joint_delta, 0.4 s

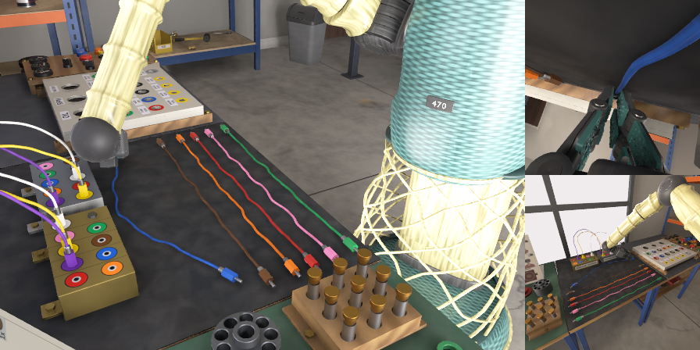R joints 125 30 11 90 -71 -94 -23, 669 -564 30, -55 -66 -52, 77 -64 0, 8. Torso joints 474. Base. Camera 1183 324 531, -66 -56 -51, -65 76 0

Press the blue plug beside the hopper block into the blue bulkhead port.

R557533513514508508482492 T499 B500500500
